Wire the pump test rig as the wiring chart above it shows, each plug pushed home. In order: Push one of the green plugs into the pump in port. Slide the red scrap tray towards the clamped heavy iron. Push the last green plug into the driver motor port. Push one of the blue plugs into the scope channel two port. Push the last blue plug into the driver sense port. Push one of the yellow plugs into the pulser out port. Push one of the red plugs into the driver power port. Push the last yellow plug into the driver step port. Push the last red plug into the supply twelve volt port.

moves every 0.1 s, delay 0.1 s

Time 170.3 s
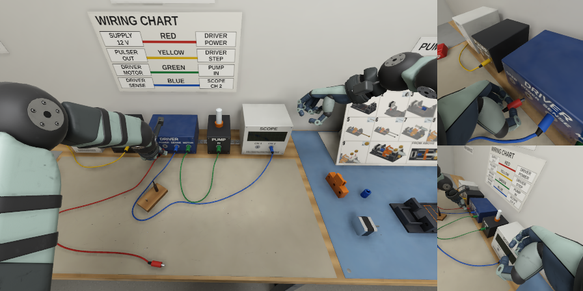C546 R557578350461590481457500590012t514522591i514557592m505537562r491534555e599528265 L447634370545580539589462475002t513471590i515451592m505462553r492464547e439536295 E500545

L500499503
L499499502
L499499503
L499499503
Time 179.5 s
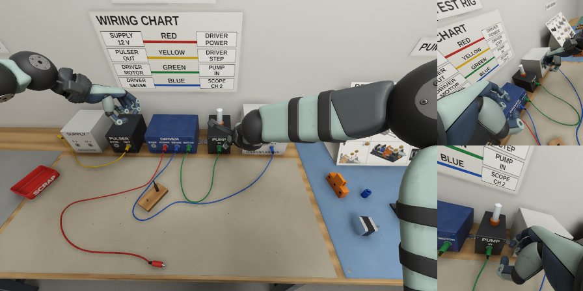C546 R507608360456587523546500589012t514522591i514557592m505537562r491534555e555525286 L443578350539590481457500410012t514478591i514443592m505464563r492466556e409522266 E500545

B501516500
B501522501
L499500499 B501528501
B501533501
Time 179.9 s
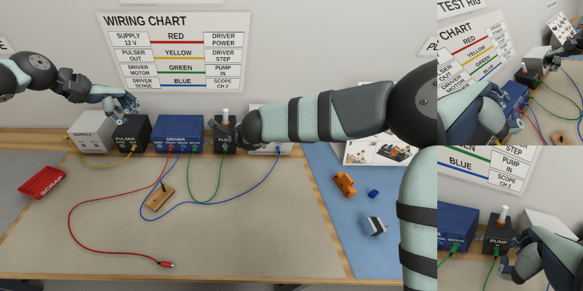C546 R507608360456587523546500589012t514522591i514557592m505537562r491534555e555525286 L443578350539590481457500410012t514478591i514443592m505464563r492466556e409522266 E500545

R500499499 B502538500
B502543500
B502547501
B502552501
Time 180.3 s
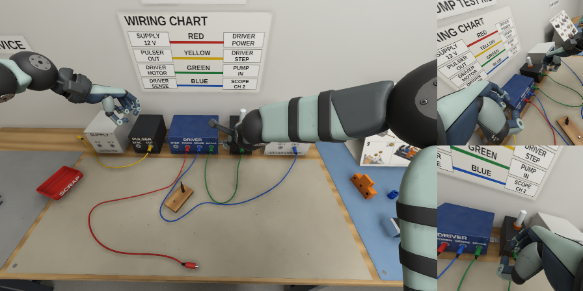C546 R507608360456587523546500589012t514522591i514557592m505537562r491534555e554525286 L443578350539590481457499410012t514478591i514443592m505464563r492466556e409522266 E500545

B502555501
B503558501
B503561502
B503564501
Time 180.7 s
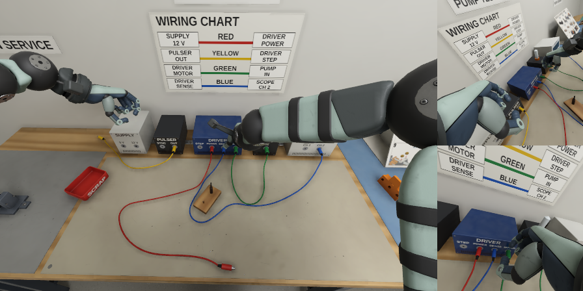C546 R507608360456587523546500589012t514522591i514557592m505537562r491534555e555525286 L443578350539590481457500410012t514478591i514443592m505464563r492466556e409522266 E500545

B502566501
B503568501
B503568502
B503569501
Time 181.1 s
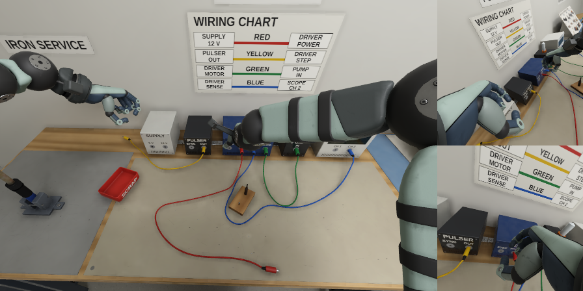C546 R507608360456587523546500589012t514522591i514557592m505537562r491534555e555525286 L443578350539590481457500410012t514478591i514443592m505464563r492466556e409522266 E500545

B503569501
B503568501
B503567502
B502566501
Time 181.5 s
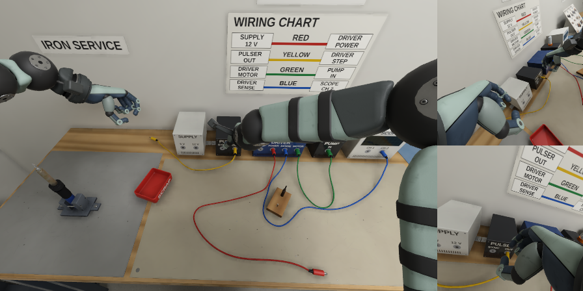C546 R507608360456587523546500589012t514522591i514557592m505537562r491534555e555525286 L443578350539590481457500410012t514478591i514443592m505464563r492466556e410522266 E500545

B502564501
B503561501
B503559501
B502555501
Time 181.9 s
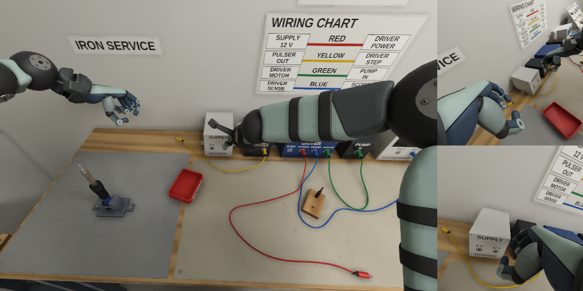C546 R507608360456587523546500589012t514522591i514557592m505537562r491534555e555525286 L443578350539590481457500410012t514478591i514443592m505464563r492466556e410522266 E500545

B502551501
B502548501
B502543501
B501538501
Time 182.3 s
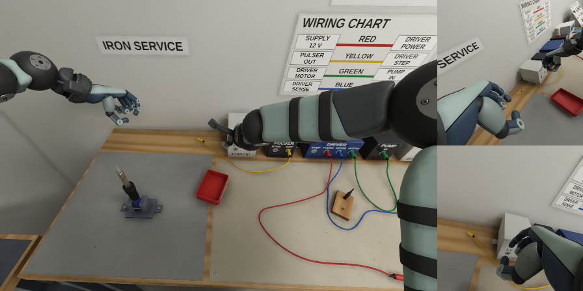C546 R507608360456587523546500589012t514522591i514557592m505537562r491534555e556525286 L443578350540590481456500410012t514478591i514443592m505464563r492466556e410522266 E500545

B501533501
B501528500
B502522500
B501516500
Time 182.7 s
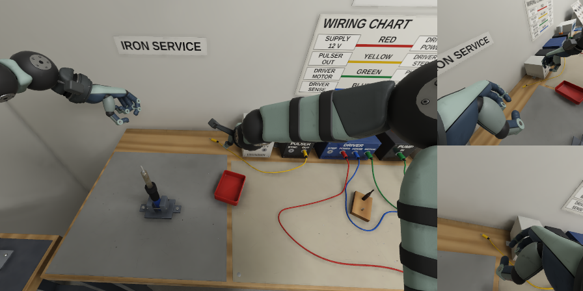C546 R507608360456587523546500589012t514522591i514557592m505537562r491534555e556525286 L443578350540590481456500410012t514478591i514443592m505464563r492466556e410522266 E500545

B500510500
B500505500
hold
hold
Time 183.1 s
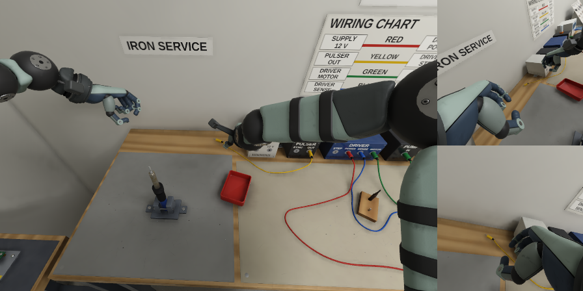C546 R507608360456587523546500589012t514522591i514557592m505537562r491534555e556525286 L443578350539590481456500410012t514478591i514443592m505464563r492466556e410521266 E500545

hold
hold
hold
hold
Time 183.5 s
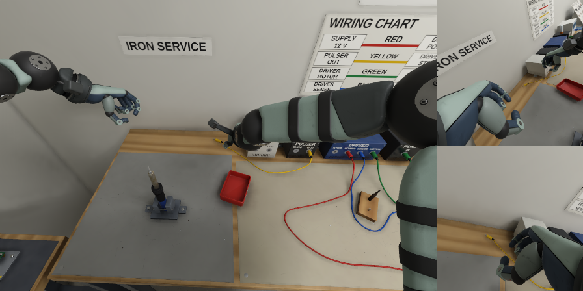C546 R507608360456587523546500589012t514522591i514557592m505537562r491534555e555525286 L443578350539590481457500410012t514478591i514443592m505464563r492466556e409522266 E500545

hold
R501503510500501500500
R501507521500502500500
R501515531500504500500
